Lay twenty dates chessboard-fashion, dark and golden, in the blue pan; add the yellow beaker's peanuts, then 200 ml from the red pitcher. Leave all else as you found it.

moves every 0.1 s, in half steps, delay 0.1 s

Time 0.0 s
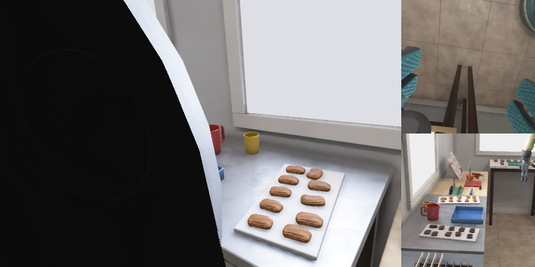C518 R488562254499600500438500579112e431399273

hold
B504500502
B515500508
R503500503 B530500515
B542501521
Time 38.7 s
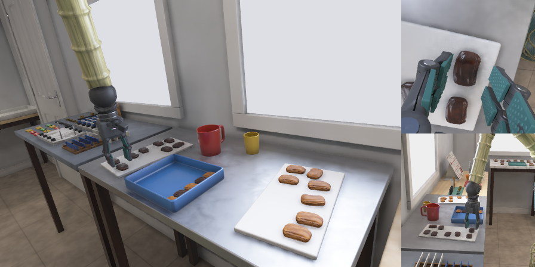C518 R415585457500600500419500441050e422419404

R501520502500492500500
R504538502500486500500
R504532502500490500500
R503516500
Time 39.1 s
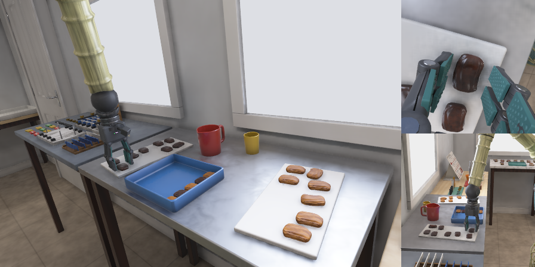C518 R415590458500600500423500436050e423422406

hold
hold
R500500500500500500484
hold
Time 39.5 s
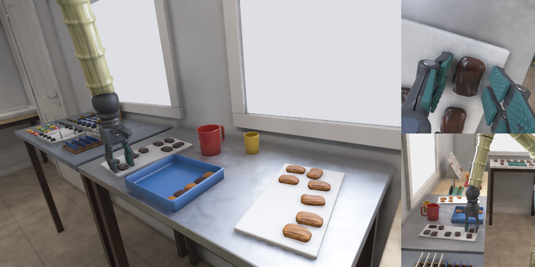C518 R416591458500600500423500436050e423423407

hold
hold
hold
hold
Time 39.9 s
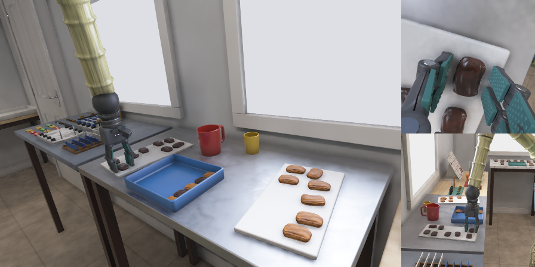C518 R416591458500600500423500436048e424423407

hold
hold
hold
hold
R503476498
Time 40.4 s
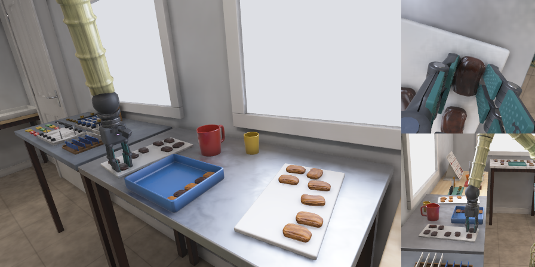C518 R416591458500600500423500436036e424423407

R512452493502498499500
R545446480502496499500
R575456467502496499500
R597474463503496498500
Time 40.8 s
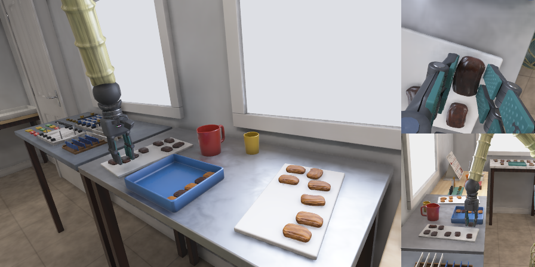C518 R422581455501600501425501434036e427417401

R599488459502496496500
R599496459500496497500
R601498458500496497500
R602502457502496496500
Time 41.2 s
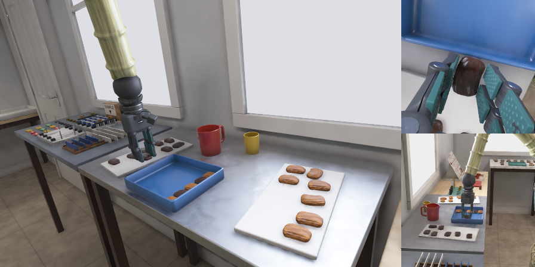C518 R444579446502600503427503432036e440414390

R601502458502494496500
R599502459502494496500
R598502461502496496500
R589504462502496496500
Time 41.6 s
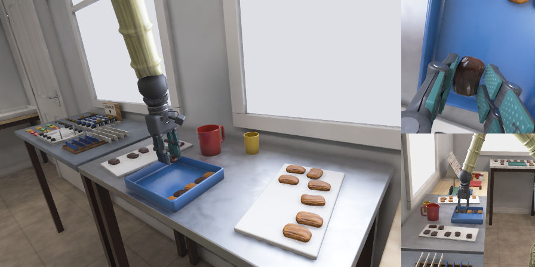C518 R467579436504600505430506429036e455415380

R575504467502496496500
R552506479
R532508489500498497500
R516506495500498497500
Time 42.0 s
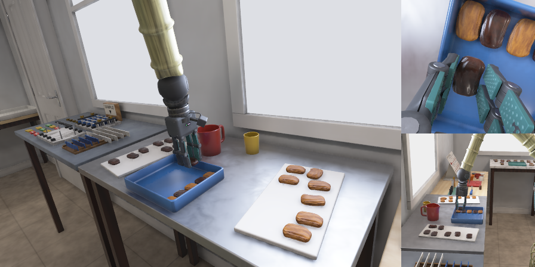C518 R481581430505600506432508427036e465417371

hold
hold
hold
R498526501
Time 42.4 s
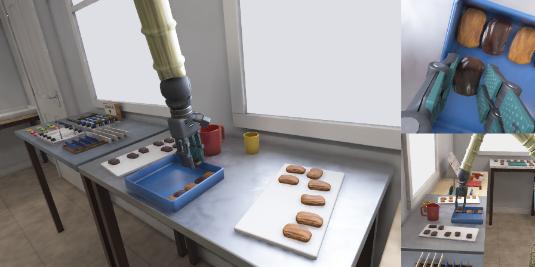C518 R483581430506600506432509427036e465417371

R498550501
R498548501
R500528500
R499512498
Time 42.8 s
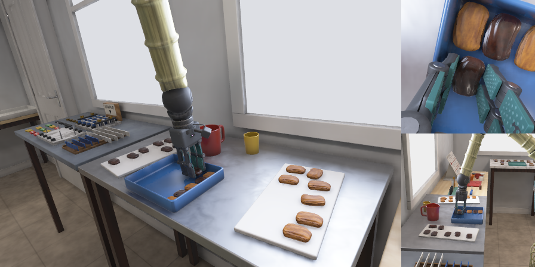C518 R482590430506600506432508427036e466422377

R499506498500500500504
hold
hold
hold
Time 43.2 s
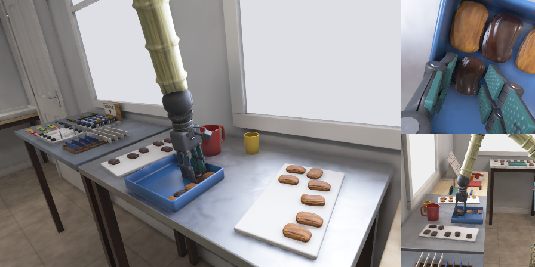C518 R482592430506600506432508427040e466424379

hold
hold
hold
R500458500
R503422498
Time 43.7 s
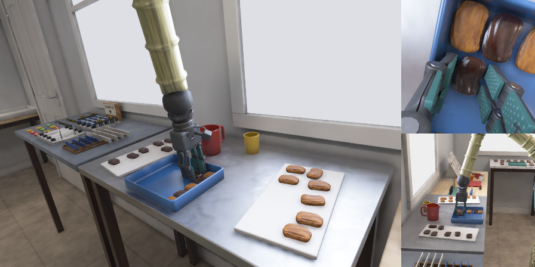C518 R482591430506600506432508427040e466424379

R523432488500498500500
R547466480500498503510
R573490474498498504500
R588496468497498502500
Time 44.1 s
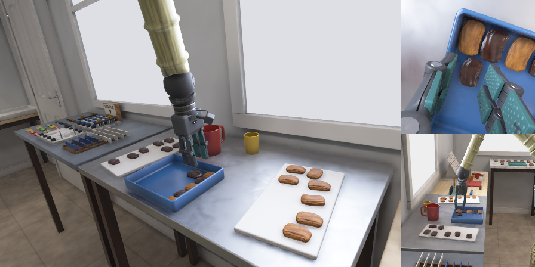C518 R487579427506600506433508426041e470417365

R592496462498498501500
R592498463498496501500
R590502464
R593504464496498501500
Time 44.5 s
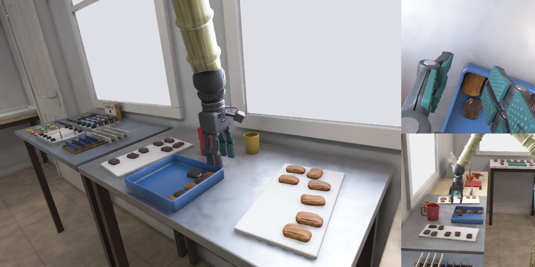C518 R507578420503600504435506425050e483423350

R592504463496498501500
R590506464498498501500e544540445
R590508464498498501500e544542448
R590510464497498500500e536540458
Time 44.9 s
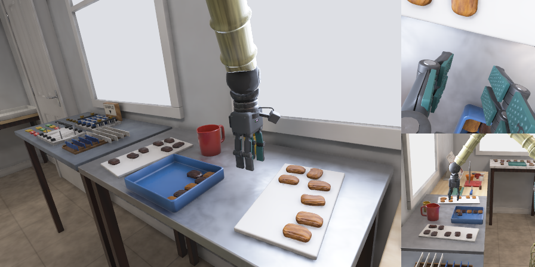C518 R527579412501600502436503423050e494431338

R579512469497496500500
R563514474
R543514484498498501500
R525518489
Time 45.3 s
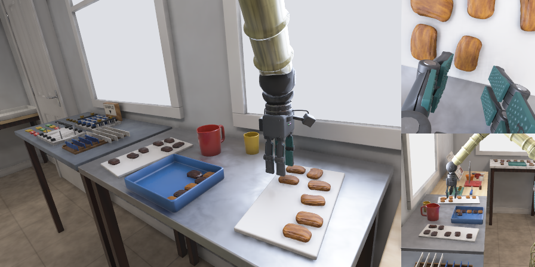C518 R545582405500600501437501422050e501440330

R510512497
R500504500499500498500
hold
hold
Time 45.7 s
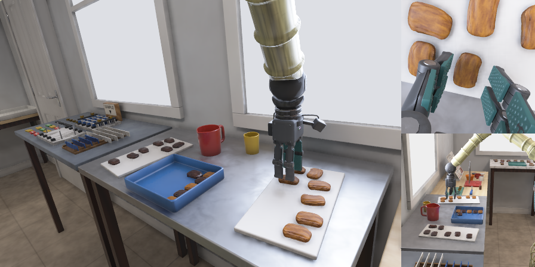C518 R549585403500600500438500422050e503443330

R500498500
hold
hold
hold
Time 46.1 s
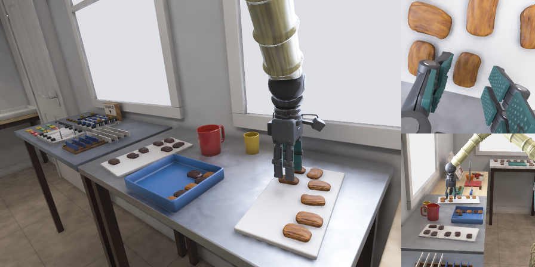C518 R549585403500600500438500422050e503443330

R498498501
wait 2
R501520502500496500500
R501538504500492500500
R500532503500494500500
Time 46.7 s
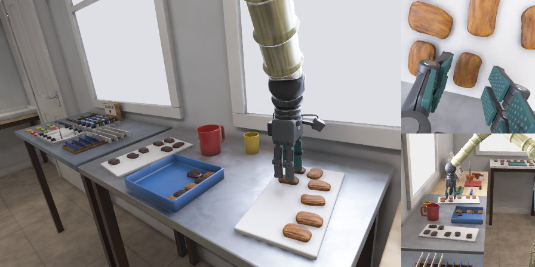C518 R549586403500600500439500421050e503444330

R501514502
R498502501
hold
R498500501500500500484
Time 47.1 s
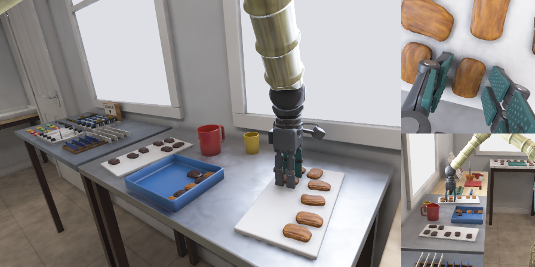C518 R549591404500600500441500419050e504447332

R500500500
hold
R500500500
hold
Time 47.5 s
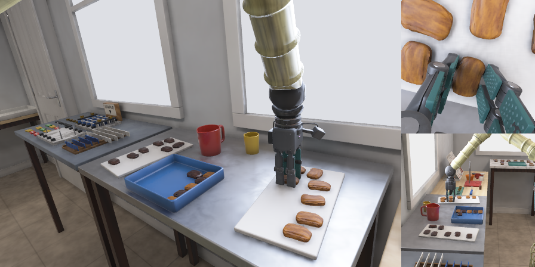C518 R549591404500600500441499419036e504447332

hold
R496476501
R487454502
R455448510502502499500
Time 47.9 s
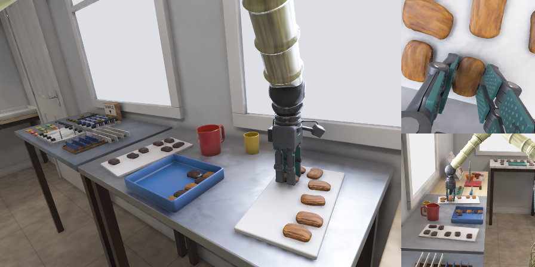C518 R549587404500600500441500419035e504445331

R423456517500504500500
R407470521
R402486522498504501500
R402496522
